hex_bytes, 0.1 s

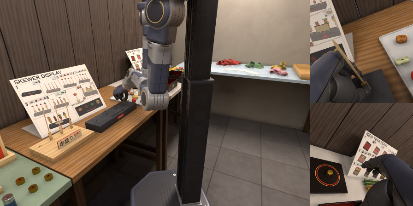R -30 244 1426, -19 94 29, -51 -34 79, 96, tips 15 -12 123, 21 106 124, 4 106 125, -13 107 122, -28 104 102. L -196 432 1072, 6 95 32, 93 6 -36, 0, tips 17 -37 124, 17 -57 126, 6 -45 63, -10 -43 56, -22 -42 50. Base. Camera 497, 0 39 92, 100 1 0

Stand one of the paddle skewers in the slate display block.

800800800800800800000800800800800800800800800800800800800800800800800800800800800800ECA7F98197FF7FA7EF7FF80080681A80180881480481381A800800800
